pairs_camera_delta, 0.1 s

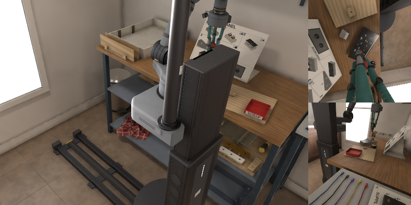R 315 -292 1505, -4 80 60, -17 59 -79, 31. Base. Camera 1745, 5 -80 -60

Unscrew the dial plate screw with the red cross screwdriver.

rotation rx=-1.2 ry=+20.8 rz=+15.6 grip=-30 | base forward=+0 left=+0 turn_left=+0.0
